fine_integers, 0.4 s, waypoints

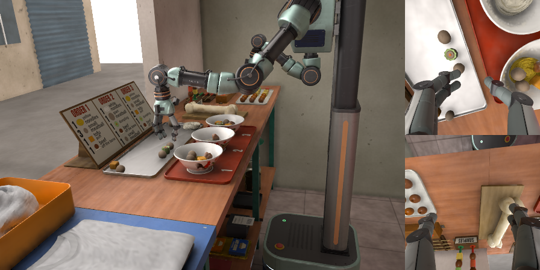R 363 -231 997, 24 0 -97, 3 100 0, 126, tips 0 -75 146, 12 74 147, -12 74 147. L 540 466 942, -3 -3 -100, -94 35 2, 42, tips 0 30 146, 12 -29 147, -12 -29 147. Base. Camera 7 1610 1380, 31 -89 -33, -95 -31 -5
36294,-23144,99712,416,28963,-15,12610,0,-7489,14558,1152,7364,14674,-1152,7364,14674,54009,46571,94226,17629,-25487,131,4226,0,3030,14568,1151,-2885,14665,-1152,-2928,14709,0,0,0

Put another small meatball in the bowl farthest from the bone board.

36314,-23144,99695,417,28967,7,12610,0,-7487,14560,1151,7360,14675,-1152,7360,14675,57570,45650,91032,18839,-25118,-31,4197,0,3041,14565,1152,-2897,14659,-1152,-2939,14703,6,0,1
